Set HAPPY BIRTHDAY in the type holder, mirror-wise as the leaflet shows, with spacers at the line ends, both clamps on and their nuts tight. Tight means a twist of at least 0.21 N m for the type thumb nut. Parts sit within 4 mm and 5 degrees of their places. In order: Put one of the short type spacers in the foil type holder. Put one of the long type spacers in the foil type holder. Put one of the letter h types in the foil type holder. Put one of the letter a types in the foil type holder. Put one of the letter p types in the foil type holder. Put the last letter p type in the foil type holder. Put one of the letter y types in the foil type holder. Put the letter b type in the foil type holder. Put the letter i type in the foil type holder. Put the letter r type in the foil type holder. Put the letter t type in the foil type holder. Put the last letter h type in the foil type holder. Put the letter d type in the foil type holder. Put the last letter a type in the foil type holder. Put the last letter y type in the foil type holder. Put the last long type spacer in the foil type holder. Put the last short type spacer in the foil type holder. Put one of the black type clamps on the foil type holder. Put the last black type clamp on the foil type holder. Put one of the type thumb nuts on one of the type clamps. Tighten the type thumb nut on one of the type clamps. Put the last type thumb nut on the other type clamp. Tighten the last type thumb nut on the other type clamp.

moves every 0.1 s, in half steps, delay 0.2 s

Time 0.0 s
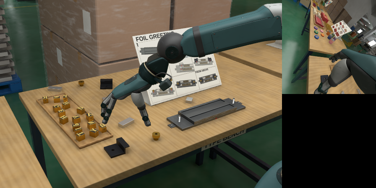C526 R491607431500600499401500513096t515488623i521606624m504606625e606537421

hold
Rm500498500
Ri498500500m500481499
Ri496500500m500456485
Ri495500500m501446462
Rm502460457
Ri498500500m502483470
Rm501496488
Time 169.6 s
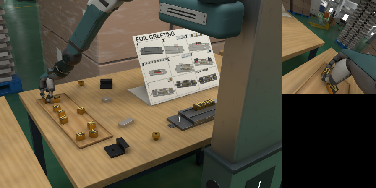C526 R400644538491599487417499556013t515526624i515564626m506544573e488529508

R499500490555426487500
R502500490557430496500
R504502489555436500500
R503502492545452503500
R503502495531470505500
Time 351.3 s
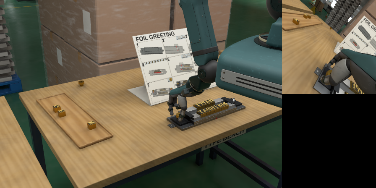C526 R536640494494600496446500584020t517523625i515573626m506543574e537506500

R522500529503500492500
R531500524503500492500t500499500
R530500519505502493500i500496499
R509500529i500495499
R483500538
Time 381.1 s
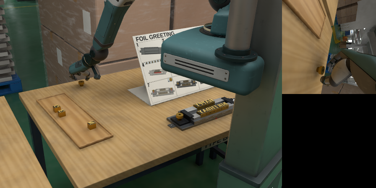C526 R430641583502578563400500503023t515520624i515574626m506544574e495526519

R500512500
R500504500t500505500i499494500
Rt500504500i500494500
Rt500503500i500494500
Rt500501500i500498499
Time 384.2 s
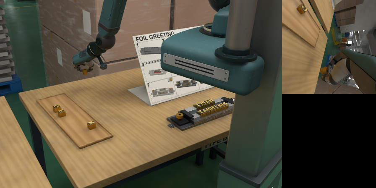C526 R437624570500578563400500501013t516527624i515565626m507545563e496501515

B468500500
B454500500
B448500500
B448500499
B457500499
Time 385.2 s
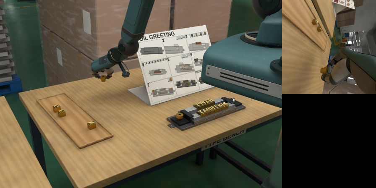C526 R460624549500578563400500501013t516527624i515565626m507545563e518501495

R503496497500500500500
hold
hold
hold
hold
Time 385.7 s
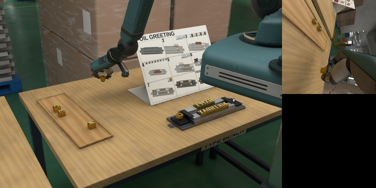C526 R459624550500578563400500501013t516527624i515565626m507545563e518501495

R503498497
R509500492
R521500485
R543498468
R567496452
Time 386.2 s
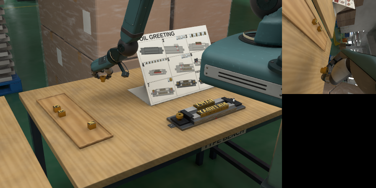C526 R461624549500578562400500501013t516527624i515565626m507545563e518500494

R588498437500502500500
R600498429
R610498429500504500500t499507498m500500499
R615500437500506500500
R622502455500512500500
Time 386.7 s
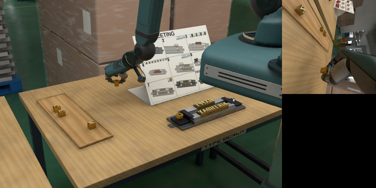C526 R481623534501578563400500502013t516527624i515565626m507545563e521492493

R629504475500516500500
R634506496500522497500
R634508511500528497500
R632508521500532500500
R632506524500534500500
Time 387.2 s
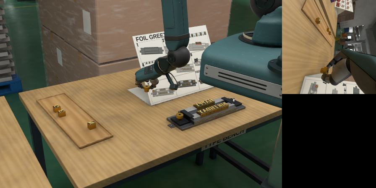C526 R513624525510578562401500515013t515527624i515565626m507545562e530493503

R633506525502536499500
R634506527502538499500
R635508528502540499500
R634508527500540497500
R634506527500540497500
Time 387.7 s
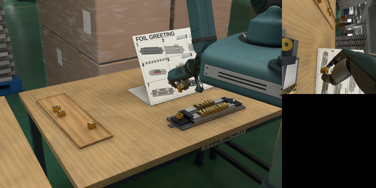C526 R546625530528578556411499545013t515527624i515565626m507545562e550499517

R636506525502542499500
R636508525500542500500
R633510525500540500500
R617516523500534497500
R595524518500528497500
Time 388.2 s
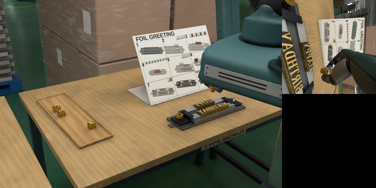C526 R580627536546578543432500574013t515527624i515565626m507545562e579500523

R560528511500518500500
R531526505
R511516501
hold
R503500500500500500500
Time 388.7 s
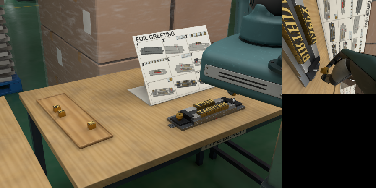C526 R597633539553578534446500584013t515527624i515565626m507545562e591506524

R501500502
hold
hold
hold
R500504500
R500506500
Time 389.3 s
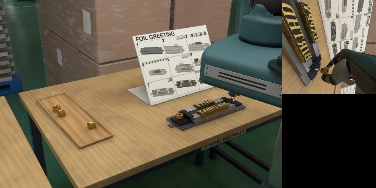C526 R597634539553578534446500584013t515527624i515565626m507545562e591506524

R500508503
R500508503
R500508500
hold
R500504500
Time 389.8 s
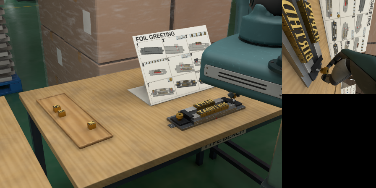C526 R597636539553578534446500584013t515527624i515565626m507545562e591508525

R500506500
R500510500
R500512500
R500514500t503506499
R500512497
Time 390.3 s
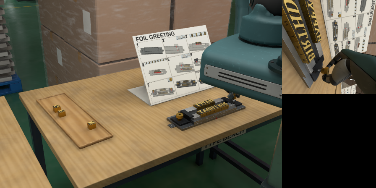C526 R597637540553578534446500584012t512528624i515565626m507545562e591510525

R499508498
R500504500
hold
hold
hold
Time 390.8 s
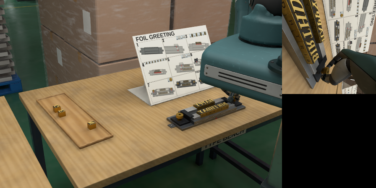C526 R597640539553578534446500584013t516527624i515564625m507545562e591512526

R501498502497506508500
R503496503490516519500
R505496506483534536500
R508496509478550548500
R509494508482560555500
R508496506488562550500
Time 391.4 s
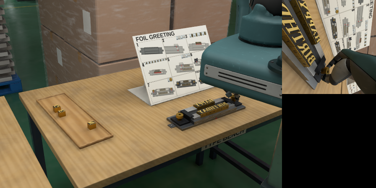C526 R597640539543588519461499592013t516526624i515564625m507545562e593504523

R505498503493550538500
R504498502497534524500t500506499i501496499
R503498500499518511500t500502500i500499500
Rt501499500i500501500
R500500500t501497500i500503500
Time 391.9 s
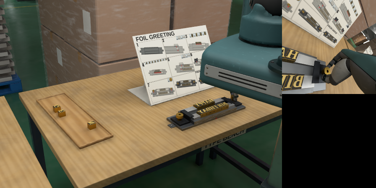C526 R598639540513599500503500600013t514526624i515564625m507545562e596499521

R500500500500500500500t501495500i500505500
Rt501495500i500507500m500499505
Rt500498500m500499506
Rm499500507
Rt500501500m499500506
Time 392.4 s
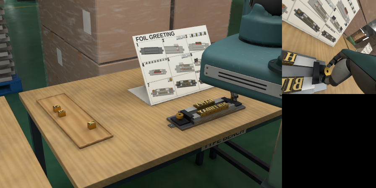C526 R598639540512599499504500600022t515521624i515571625m507544565e596499521

Rm500500505
Rm500500502
Rm500500502
hold
hold
R499500498502490493500m500500501
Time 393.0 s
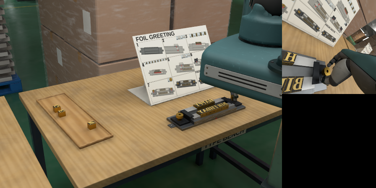C526 R598639540512599500504500600022t515521624i515573625m506544573e596499521

R497500497506478482500
R495502494509460468500
R493504492513446454500
R492506491517440446500
R492508491517444446500
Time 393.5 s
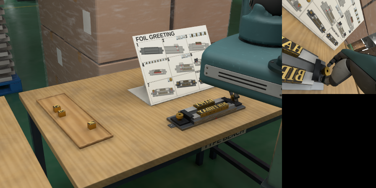C526 R598639539531594511478496597022t515521624i515573625m506543574e594503523

R493506492515458456500
R496504493509472471500
R492502478504486486500
R488500468
R500500482
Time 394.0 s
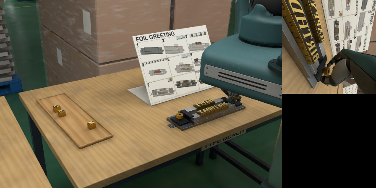C526 R597640537553578534446500584022t515521624i515573625m506543574e591513526

R515502505503500495500
R530502516506500489500
R536502514508500488500
R534502500508500488500i500496500
R524502498506500489500i500495499
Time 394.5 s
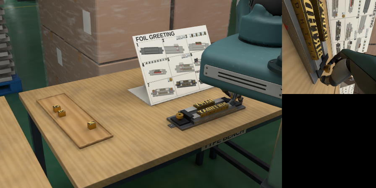C526 R601640537557573537446500584023t515521624i515576626m506544574e594516526

R493500532497500505500i500493499
R464498565487500519500i500492499
R467496547489500518500i500497500
R483498502i500501500
R486498475498500504500
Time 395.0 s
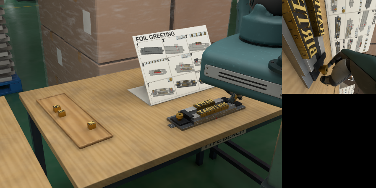C526 R599640545554577535446500584024t514518625i515570625m506544574e591511525

R479498470497500505500t502505499i500502500
R472498477494500508500t503506499
R475498480494500508500
R494498471498500501500t503507499
R517502462505500493500t501505500
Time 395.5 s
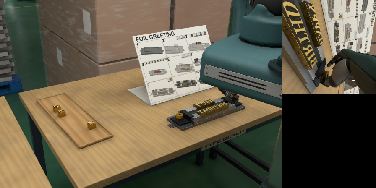C526 R593640539550581532446500584023t515520624i515572625m506544574e588510526

R527502476508500491500t500500501
R527502503508500491500t499498501
R530502516506500489500
R536502514508500488500
R535502501508500488500t500499500i500496500
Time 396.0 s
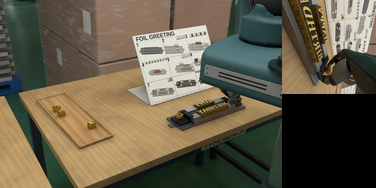C526 R599640537555575536445500584022t515522625i515575625m506544574e592515526

R526502496508500491500
R492500531497500505500i500494500
R464498565487500519500i500493500
R467496547i500497500
R483496502495500507500i500501500
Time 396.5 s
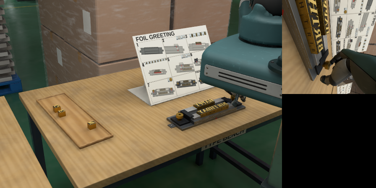C526 R600640543555575536446500584021t515522625i515571626m506544574e593513525

R486498475497500505500
R478498469495500507500t503504499
R472498474495500507500t503505499
R475498480495500507500t504506499
R494500471498500501500t503507499
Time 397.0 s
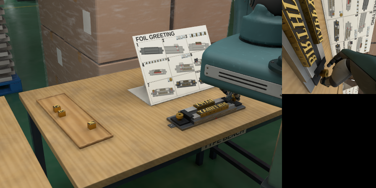C526 R595640540551580533446500584025t514518625i515572626m506544574e589511526

R517502462505500493500
R527502476508500491500t499500500
R528502502508500491500t499498501
R530502516506500489500
R536502514508500488500
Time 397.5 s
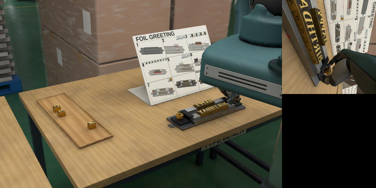C526 R597640535554577535446500584021t516523624i515574626m506544574e591514526

R535502501508500488500t500499500
R526502496506500489500i500495499
R493500532497500505500i500494499
R464498565487500519500i501493499
R467494547490500516500i500497500
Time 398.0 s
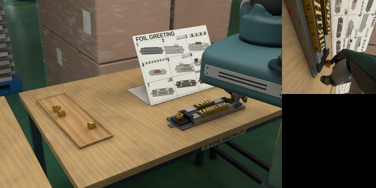C526 R603640539559572538446500584022t515521624i515573625m506544574e595516526

R483496502i500501500
R486498475498500504500t501505499
R479498470495500507500t503506499
R472498477494500508500t503506499
R475498480494500508500t503507499
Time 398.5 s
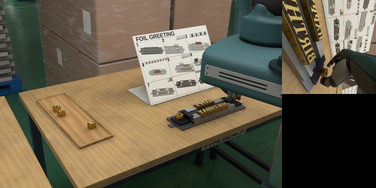C526 R596640541552579534446500584025t513517624i515572625m506544574e590511525

R495500470500500500500t503508500
R517502462505500493500t501504500
R526502478506500489500t500499500
R527502503506500489500t499497500
R530502514506500489500
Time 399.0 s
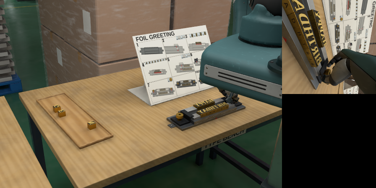C526 R596640535553578534446500584019t516524624i515572625m506544574e590514526

R536502514508502488500
R535502501509500487500i500496500
R531502489508500488500i500495500
R516502488i500494500
R506502492502500496500i501492500
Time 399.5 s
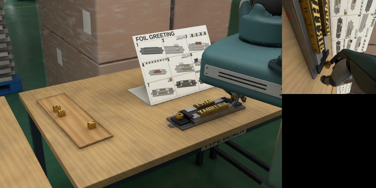C526 R604640537560569539446500584024t515522624i515577626m506544574e596518526

Ri501490499
R500502494500500500500i502489499
Ri502488499
Ri502488499
Ri502488499
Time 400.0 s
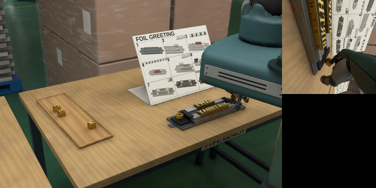C526 R605640536561568540446499584023t515522624i514576626m506544574e597519525

R498502494i503488499
R488500513494498505500
R464500553486498517500i503488498
R453498562484498522500
R468496530i500501500
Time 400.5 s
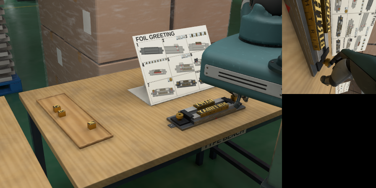C526 R602640541558573537446500584018t515521624i516565625m506543574e594515525

R485498489497500505500i499508501
R484498472498500504500i498508501
R475498471495500507500t503504500i499506501
R469498479494500508500
R480498477t504506500
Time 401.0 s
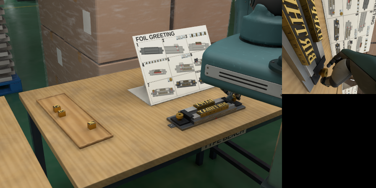C526 R596640541551579533446500584025t513518624i515571625m506544574e590511525

R504500465503500497500t503506500
R521502466506500492500t500502500
R528502489508500491500t499499500
R529502509506500489500t499498500
R533502517506500489500
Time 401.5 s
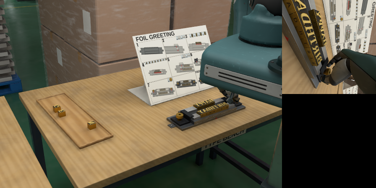C526 R596640535553577535446500584020t516523624i516572625m506544574e591514526

R535502510508500488500i499497500
R534502497509500487500
R515502508503500495500i500494499
R479498550492500512500i500493499
R461496562487500519500
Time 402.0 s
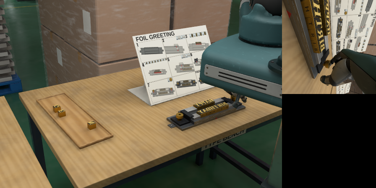C526 R603640538560570539446500584023t515522624i515575626m506544574e596517526

R474496528i500499500
R487500488497500505500i500501500
R484498472497500505500
R475498471495500507500t503504499
R470498478495500510500
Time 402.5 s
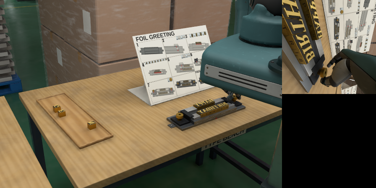C526 R597640542552578534446500584024t513518625i515572625m506544574e590511525

R480500477t503506499
R502500466502500499500t502506500
R522502465505500490500t500501500
R528502489506500489500
R528502511506500489500t499498500
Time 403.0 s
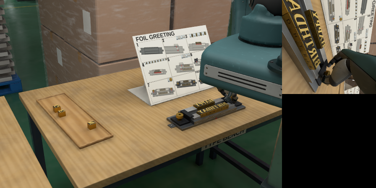C526 R595640535552579533446500584019t516523624i515572625m506544574e590513526

R533500517508500488500
R536502508509500487500i500498500
R536502496508500488500i500496500
R515502508503500495500i500495500
R479498550492500512500i500493499
